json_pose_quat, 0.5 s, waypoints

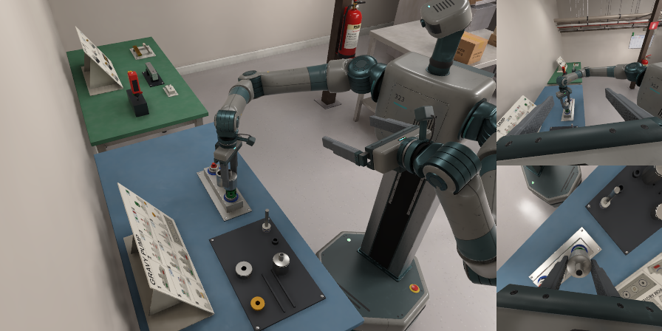R 576 -407 139, 0 0 -100, 91 41 0, 55. L 547 36 577, -24 -92 -31, -97 22 9, 128. Base. Camera 1185 405 1076, -50 -57 -65, -75 66 -1
{"right": {"position": [0.576, -0.407, 0.139], "rotation": [0.000, 0.545, 0.838, 0.000], "gripper": 0.055}, "left": {"position": [0.547, 0.036, 0.577], "rotation": [0.480, 0.525, -0.616, 0.338], "gripper": 0.128}, "base": [0.000, 0.000, 0.000]}

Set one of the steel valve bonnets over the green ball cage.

{"right": {"position": [0.576, -0.406, 0.104], "gripper": 0.045}, "left": {"rotation": [0.480, 0.525, -0.616, 0.339]}}
